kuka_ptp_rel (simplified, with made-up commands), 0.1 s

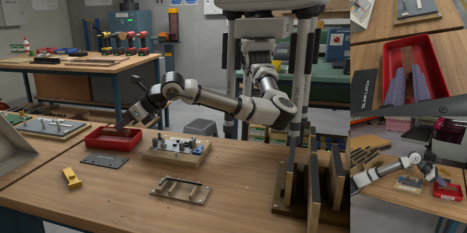R joints -33 71 69 94 88 62 24, 815 -266 66, 18 -78 -60, -97 -23 1, 13. Torso joints 586. Base. Camera 1494 338 404, -81 -48 -33, -50 87 -4

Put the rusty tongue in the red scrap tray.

PTP_REL {A1 -0.26, A2 -0.73, A3 0.73, A4 0.14, A5 0.75, A6 -0.61, A7 0.05}
GRIP(0.0)
